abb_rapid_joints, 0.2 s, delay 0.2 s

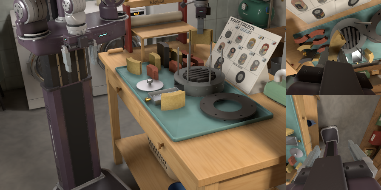R joints -13 6 24 124 0 25 13, 327 -125 304, 0 0 -100, 0 -100 0, 94. L joints 68 34 16 94 0 35 -21, 219 580 264, 0 1 -100, 73 -69 -1, 31. Torso joints 916. Base. Camera 1483 -661 792, -74 51 -45, 59 81 -4
T_ROB_R: MoveAbsJ [-13.2,5.8,24.3,124.4,0.0,25.5,13.2], vmax, fine, tool0;
T_ROB_R: g_MoveTo 94.0;
T_ROB_L: MoveAbsJ [67.8,33.8,15.8,94.4,-0.4,35.4,-20.9], vmax, fine, tool0;
T_ROB_L: g_MoveTo 31.1;
Set_torso [915.7];
Set_base [0.0,0.0,0.0];

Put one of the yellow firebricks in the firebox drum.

T_ROB_L: MoveAbsJ [67.9,41.2,19.3,91.6,-0.1,27.4,-21.2], vmax, fine, tool0;
T_ROB_L: g_MoveTo 21.0;
Set_base [0.0,-0.1,0.0];
